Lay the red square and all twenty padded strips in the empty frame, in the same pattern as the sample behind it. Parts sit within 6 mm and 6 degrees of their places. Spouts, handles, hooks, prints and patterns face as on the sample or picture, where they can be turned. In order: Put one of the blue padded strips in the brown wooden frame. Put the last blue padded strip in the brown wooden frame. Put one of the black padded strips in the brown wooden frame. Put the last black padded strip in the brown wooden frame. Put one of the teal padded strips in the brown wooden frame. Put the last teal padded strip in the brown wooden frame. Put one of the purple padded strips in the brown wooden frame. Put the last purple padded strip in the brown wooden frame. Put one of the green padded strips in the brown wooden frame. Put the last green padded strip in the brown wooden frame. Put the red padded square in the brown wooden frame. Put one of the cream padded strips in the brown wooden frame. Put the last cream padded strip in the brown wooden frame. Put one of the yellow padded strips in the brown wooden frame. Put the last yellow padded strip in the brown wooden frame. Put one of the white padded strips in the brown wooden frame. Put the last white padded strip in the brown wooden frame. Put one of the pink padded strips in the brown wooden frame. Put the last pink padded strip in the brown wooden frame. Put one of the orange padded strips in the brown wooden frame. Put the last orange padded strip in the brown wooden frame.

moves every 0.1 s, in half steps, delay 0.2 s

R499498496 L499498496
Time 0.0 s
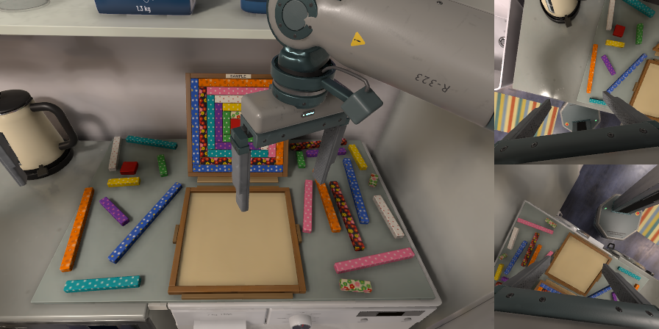C545 R515588321500600500409500458128e580536268 L384600327500600500591500542128e320545272

hold
R498500498500502500500
R500506498500506502500 L498498498
R500512498499510504500e503520506
R498518498499514506500e507532507
R496526499497518506500e508542513
R494532501497524506500e508546515
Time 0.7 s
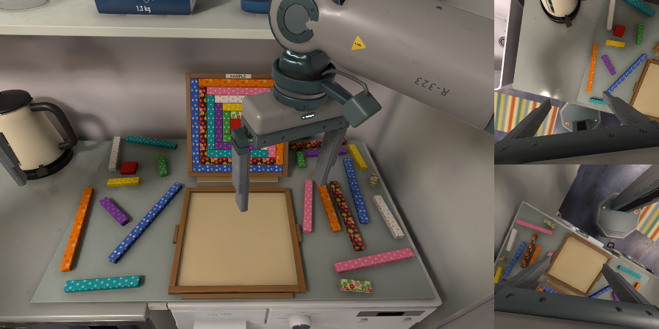C545 R515590321498600499407498462128e581538268 L384600327500600500591500542128e320545272

R490538503495528507500e505552521
R484542502495530507500e505560525
R477546503493532509500e502566531
R471550504493534509500e499574536
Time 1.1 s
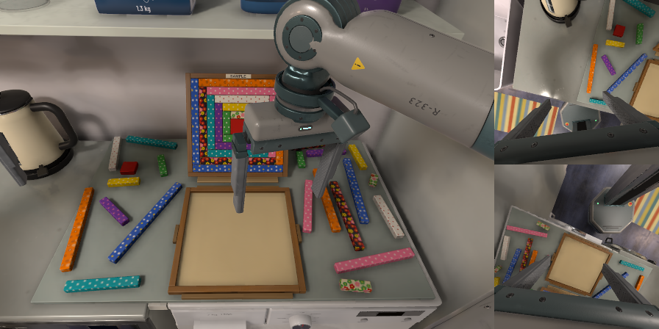C545 R514595322494600497403493476128e582545270 L384600327500600500591500542128e320545272

R463552507493534509500e495574542
R455554508491534507500e489576551
R448552509491534505500e482570558
R440550508492534503500e478568562
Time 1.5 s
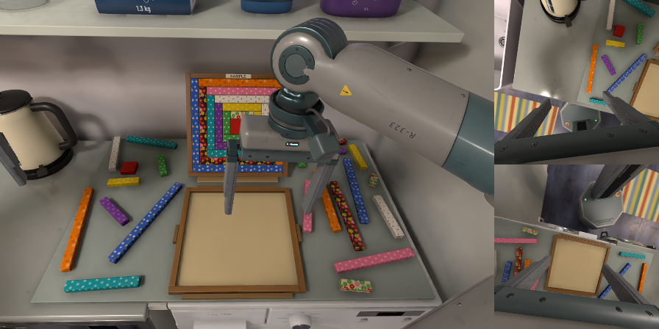C545 R509604323488599495401488495128e582556276 L384600327500600500591500542128e320545272

R434546510492534503500e471564565
R430542511492532501500e465556570 Le506502503
R426538511492532499500e460548575
R424534512494530497500e454538577
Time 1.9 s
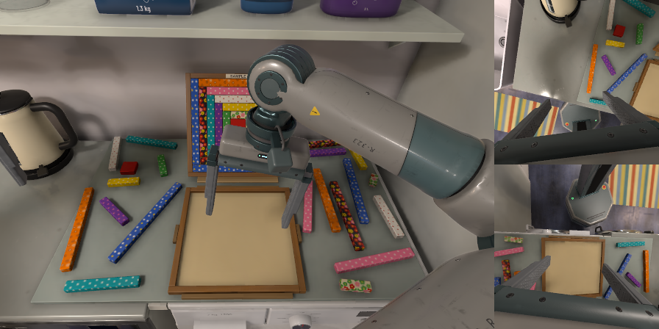C545 R500611325486599492402487512128e579564283 L384600327500600500591500542128e320545272

R418530514495530493500e447528582 Le504502502
R424522512497528492500e443518579
R428516511499526492500e442508575
R432512507501524490500e447500568
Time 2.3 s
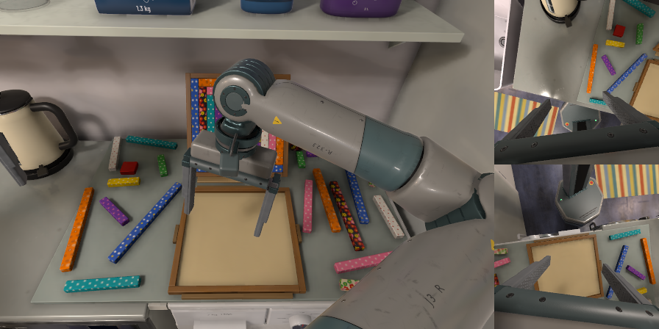C545 R489617327486599491405490529128e572571294 L384600327500600500591500542128e320545272

R438508508503524490500e445490564
R445504507506522489500e446486560
R451500508506520489500e451480554
R457498507507518489500e455480549
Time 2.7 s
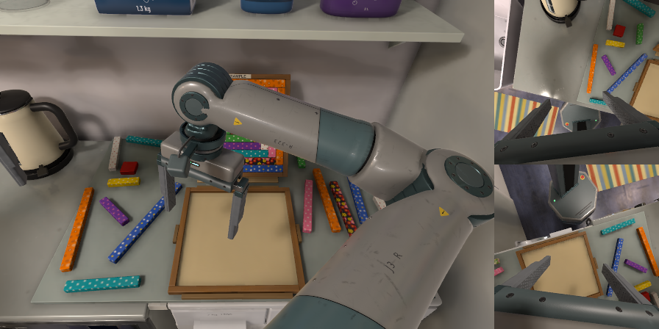C545 R477620329492599493410495543128e561571308 L384600327500600500591500542128e320545272

R463498505507516491500e459478539 Le504500502
R471498504507514491500e466480532
R477496505505512493500e470482526
R481496504505510495500e475486521
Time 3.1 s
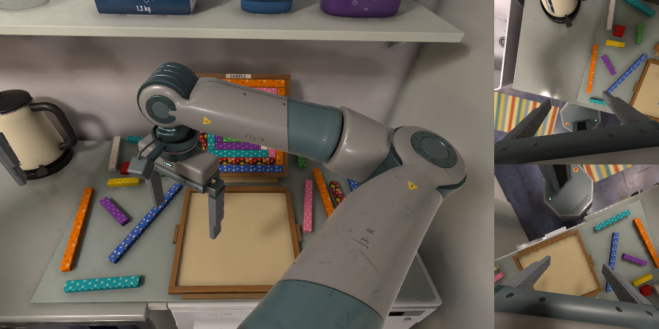C545 R471620330497600497414499551128e554567314 L384600327500600500591500542128e320545272

R486496502504508497500e480488516
hold
hold
R498496498
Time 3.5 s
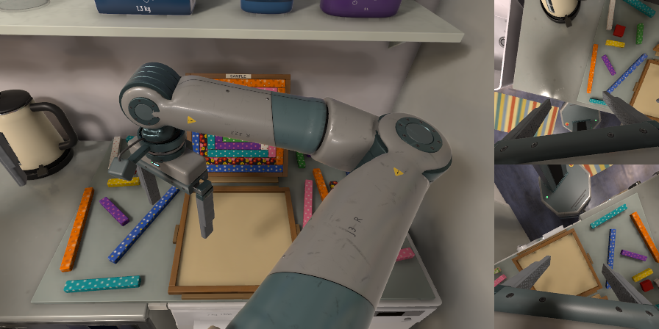C545 R468619331500600500417500555128e551565317 L384600327500600500591500542128e320545272

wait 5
R499496496
hold
hold
R499496496
hold
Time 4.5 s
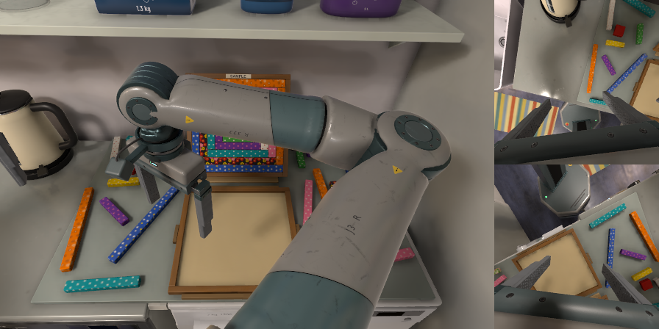C545 R468619331500600500417500556128e551565317 L384600327500600500591500542128e320545272

hold
R499498496
B502499495
B506498483
B511496467
B516494451
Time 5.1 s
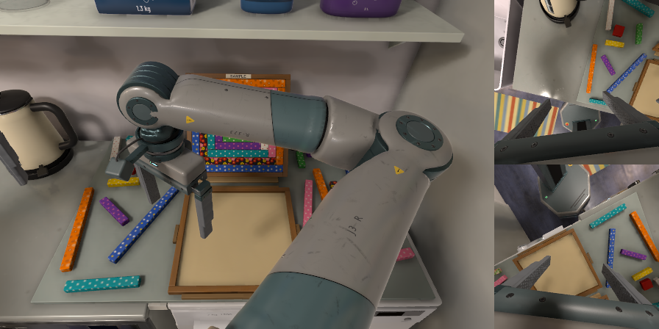C545 R470619330500600500418500557128e553565316 L386600329500600500592500540128e322545275

B521492439
B524490431
B525490428
B524490429
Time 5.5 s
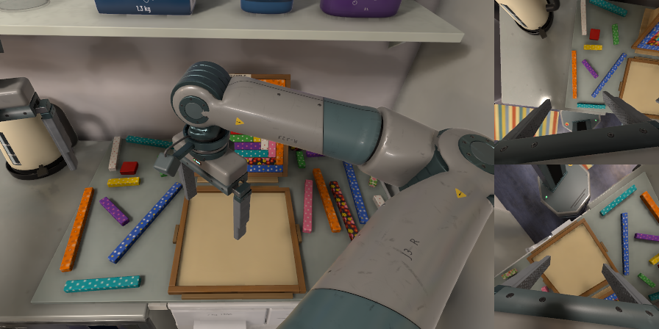C545 R493619332500600500428500570128e572565304 L409600344500600500597500524128e337545301

B521491435
B518493445
B513495458
B508497474
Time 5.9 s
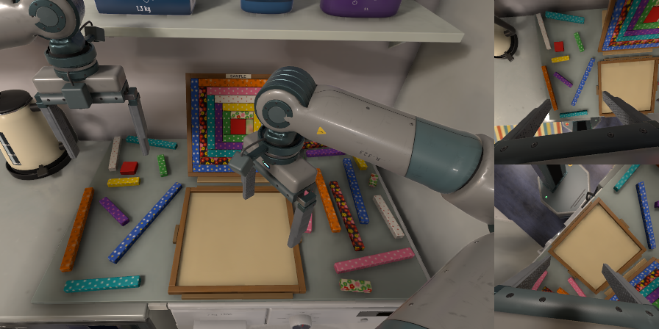C545 R518619329499600500443500582128e590565286 L439600357499600500600501506128e359545328

hold
hold
hold
hold
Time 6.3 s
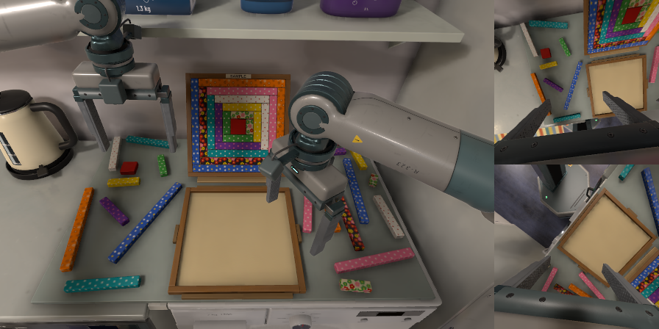C545 R524619327499600500447499585128e594565281 L445600358500600500600500501128e365545333

hold
R508500503500506500500 L498506498500502500500
R517502508500516500500 L495516495500506500500
R546508522500542500500 L489544493500516500500
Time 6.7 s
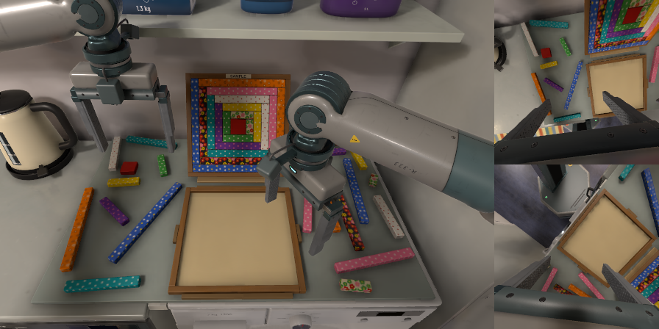C545 R524619327500600500447500585128e594565281 L446600359500600500600500501128e365545333

R574516538500566500460 L485574490500526500460
R600526555500590500460 L483606490500534500460
R614532569500604500460 L481628488500538500460
R621536580500612498460 L482644486500542498460e473588505
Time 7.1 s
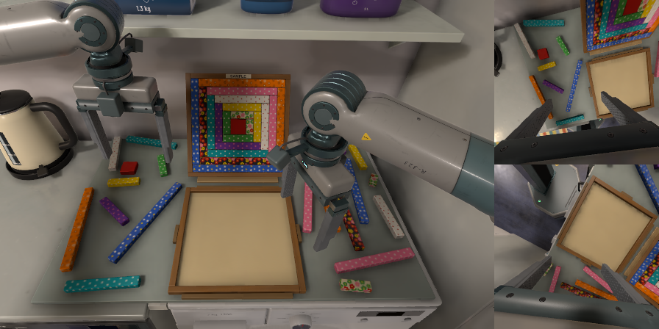C545 R534621333499600500474500597092e596566277 L444610358499600500599500490089e362551334

R620540586500614498460e500510498 L480652485500542498460
R615544594500616498479e494506513 L481644488500538498482
R610544599502616498500 L483626488500534500500
R605550606502616496500 L487594490500524500500
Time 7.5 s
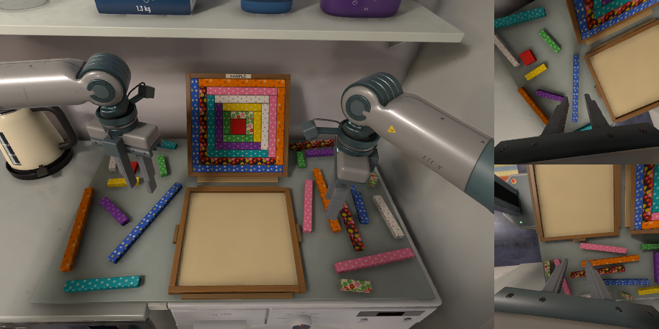C545 R550627345499600499528501596033e597569274 L441630356500600500595500470033e359562335

R600554612502616496500 L491560493500516500500
R592558617500614498500 L494528497
R584558618502612498500
R572554610502602498500 L498502498
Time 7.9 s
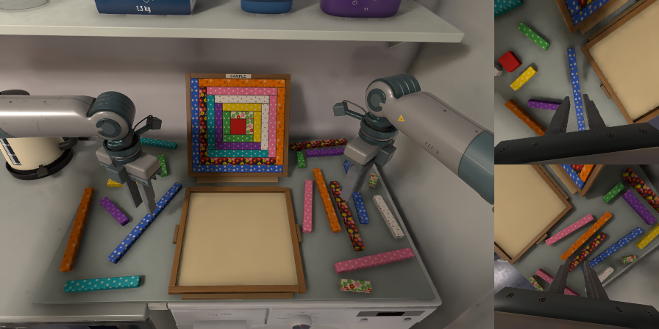C545 R567635362499600499580501560033e595570280 L440645355500600500590500457033e357572335

R558548598502590496500
R539534572502564496500
R522522547502542496500
hold
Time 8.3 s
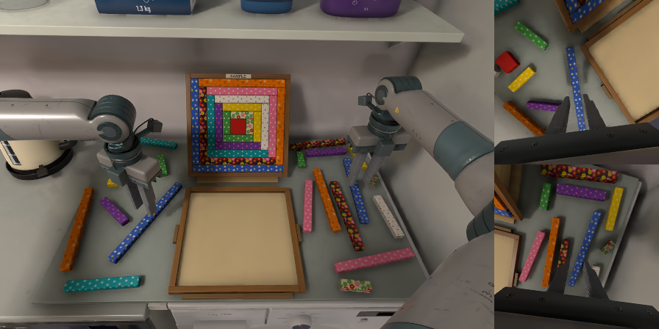C545 R579645381499600499600501505033e585574296 L440646355500600500590500457033e357573335

hold
hold
hold
R496498499500500500500
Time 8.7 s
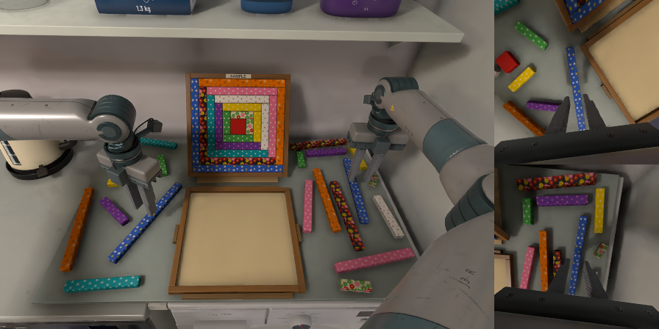C545 R581647384500600500600500496033e583575298 L440646355500600500590500457033e357573335

hold
hold
R498496498
hold
hold
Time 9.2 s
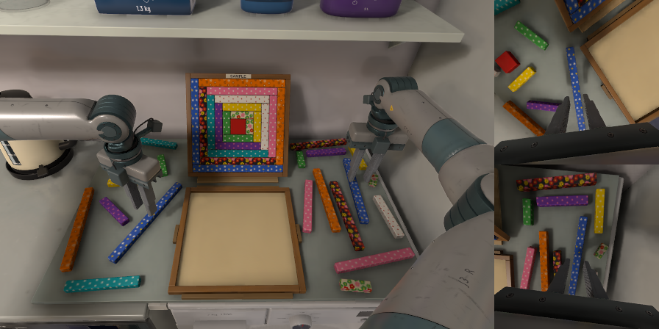C545 R581647384500600500600500496033e583575299 L440646355500600500590500457033e357573335

hold
hold
L497496496
hold
hold
L496498498
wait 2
L500514498
L500530498
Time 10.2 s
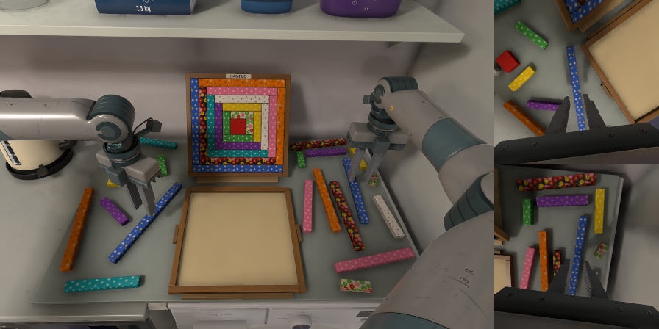C545 R581647384500600500600500496033e583575299 L439646355500600500590500457033e357572335

L500542498
L500542500
L500534498
L500524498
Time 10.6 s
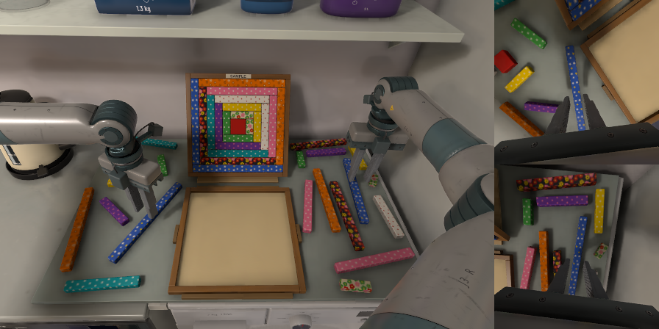C545 R581647384500600500600500496033e583575299 L440651355500600500590500457033e357576335

L498512498
L498506498502500500477
hold
hold
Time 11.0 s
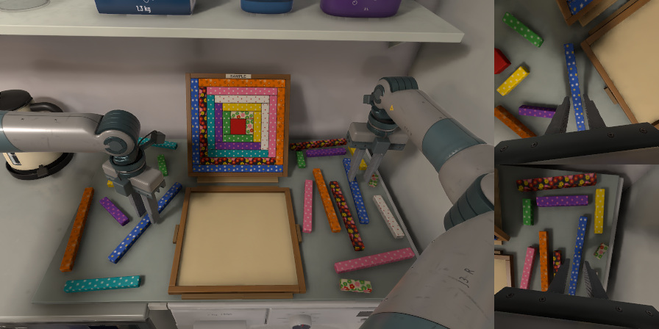C545 R581647384500600500600500496033e583575299 L440655355500600500590500457033e358578334

L498500498500500498500
L498498498
L498488498
L498476498
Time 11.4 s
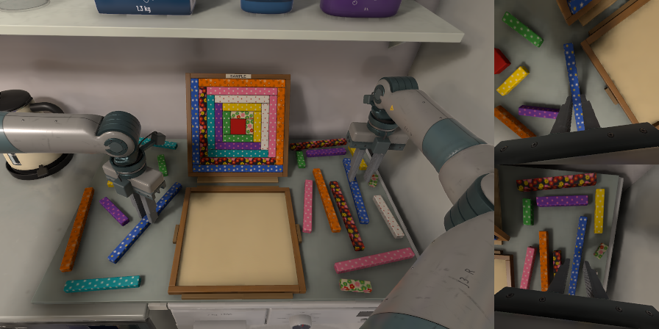C545 R581647384500600500600500496033e583575299 L440655355499600500590500457020e358578334

L502462496500508500500
L507456493500518500500
L518456484500542500500
L529462476500568500500
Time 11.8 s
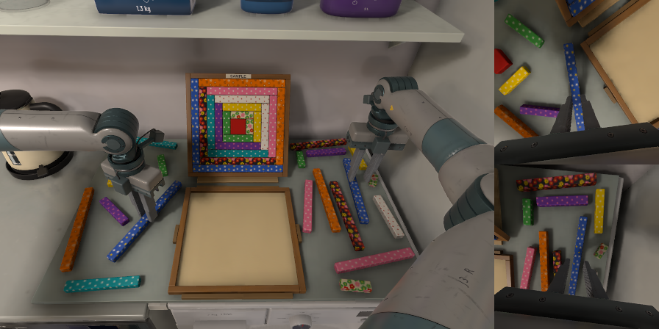C545 R581647385500600500600500496033e583575299 L440652355500600500590500456020e357577334

L543472467500592500500
L549478462500608500500
L554484459500614500500e554490507
L554488459500618500500e554488507
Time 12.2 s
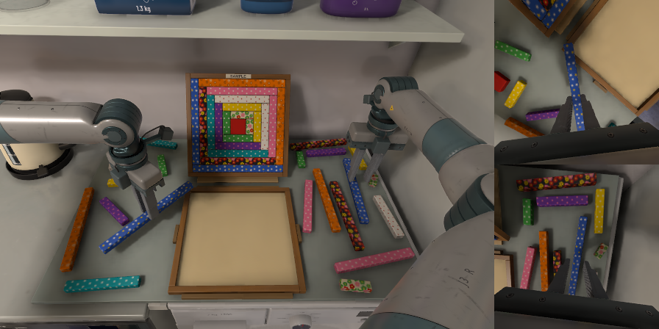C545 R581647384500600500600500496033e583575299 L444646352500600500572500431020e360573335

Re495498507 L554490459500618498500e556490503
L554492459500618498500e554494505
Re495492505 L554492457500618498500e552496501
L554496457500620498500e558500501
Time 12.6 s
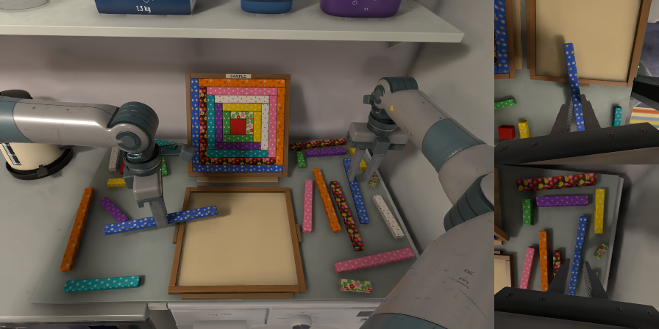C545 R581647384500600500600500496033e583576299 L453645346500600500516500401020e369571337

L554494457500620498500e558498501
L554496459500620500500
L554498459500620500500
L556496459500620498500
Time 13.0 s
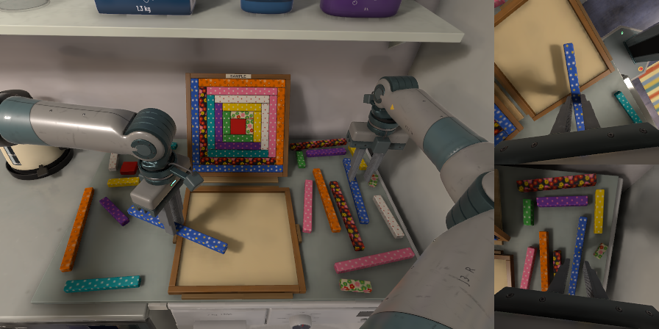C545 R581646384500600500600500496033e583575299 L463644339500600500445500416020e379570337

L554498459500618498500
L554500457500618498500e559500494
L554500459500620498500
L554500459500620498500
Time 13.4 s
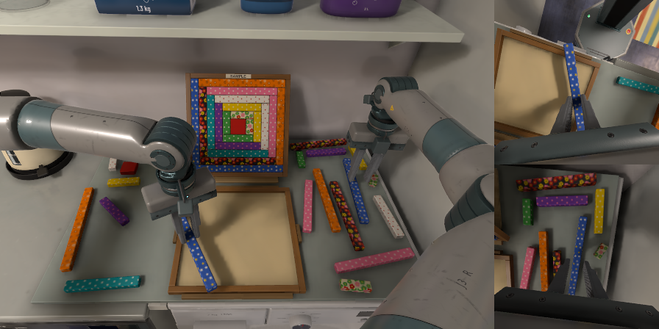C545 R581647384500600500600500496033e583575299 L473644333500600499405500468020e389571337

L554504459500620498500
L554504457500620498500
L554504459500620498500
L554504459502618498500
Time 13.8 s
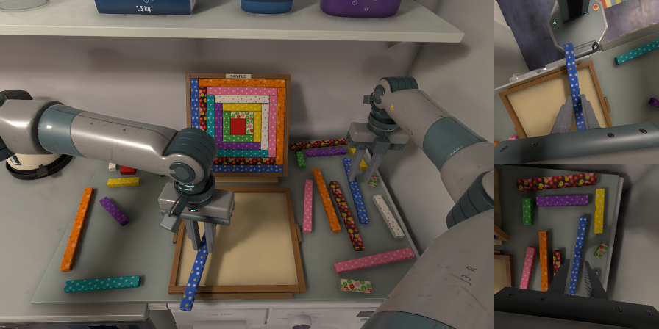C545 R581647384500600500600500496033e582574299 L482644326500600499406500533020e398571335

L554506459502618498500e563500484
L554506459502616500500
L549506464500608500500
L541504467500592500500
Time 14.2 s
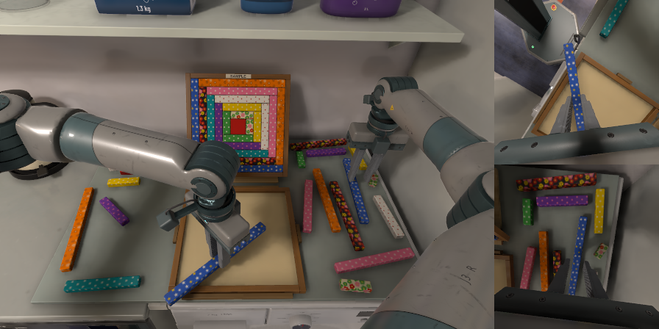C545 R581647384500600500600500496033e582574299 L491645320500600500445500584020e408571333

L527504475500566498500
L516502484500542498500
L507500491500522500500
hold
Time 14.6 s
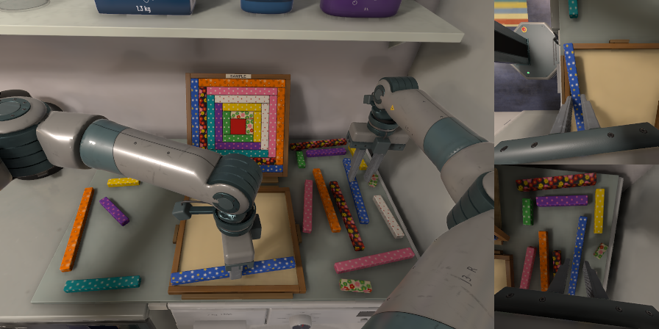C545 R581647384500600500600500496033e582574299 L497647316500600500491500600020e414572331

hold
hold
hold
hold
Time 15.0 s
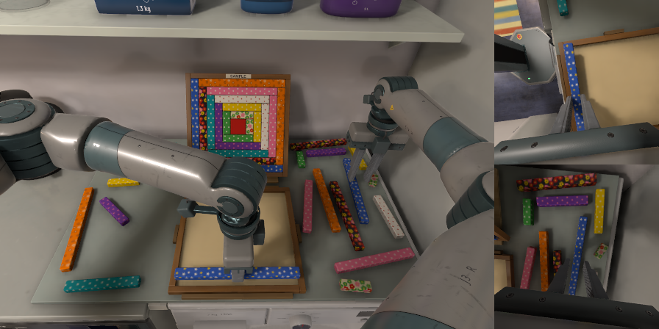C545 R581647385500600500600500496033e582574299 L498647315500600500497500600020e415572331

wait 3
L500506498501500496500
L502514498501502494500
L502522500499502492500
L500524500499502492500
L494518499
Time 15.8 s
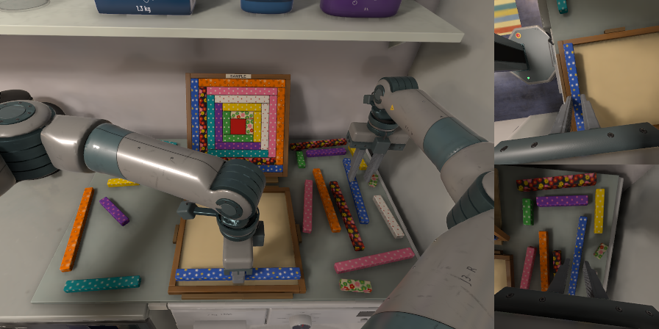C545 R581647384500600500600500496033e582574299 L499649315502600500498500600020e414573331

L488510498
L490504499
R499500496 L492502497502500502500
R499512496 L496506498501500504500
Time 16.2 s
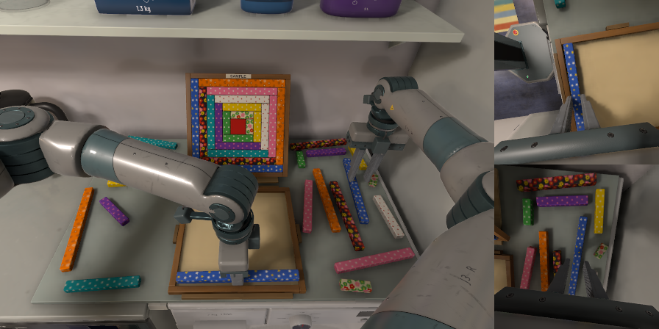C545 R581647385500600500600500496033e582574299 L498651315504600500498500600020e411576332

R499526496 L498508498501500506500
R498536498 L498508498499500506500
R498538498 L498506498499500506500
R498532498 L497504494
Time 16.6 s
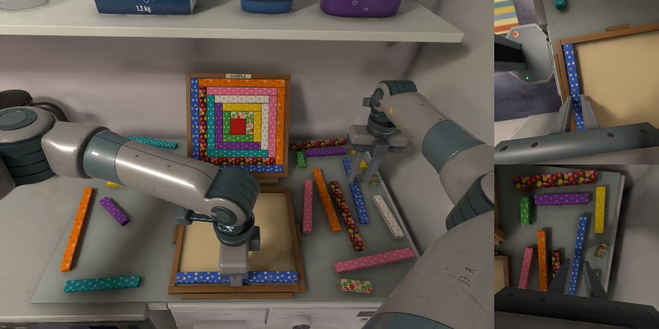C545 R581650384500600500600500496033e582575299 L498653315502600500498500600020e413576331

R498522498 L497502490
R498510498
R496504498500500500477 L497500492500500500510
L497500496500500500508
